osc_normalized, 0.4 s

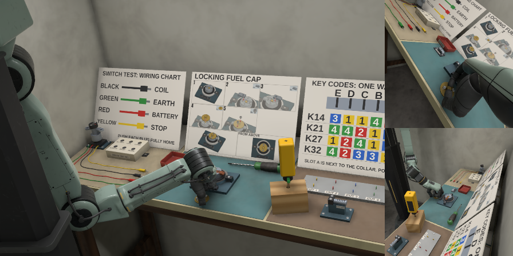R 391 -321 0, 7 1 -100, 99 12 7, 2, tips 23 40 128, 24 69 131, 8 53 79, -13 50 70. Camera -899 -640 949, 86 21 -46, 15 -98 -16

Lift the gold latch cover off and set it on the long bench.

[0.000, 0.000, 0.000, 0.000, 0.000, 0.000, 0.91, -0.005, -0.034, 0.008, -0.001, 0.032, 0.009, 0.000, 0.000, 0.000, 0.000, 0.000, 0.000]
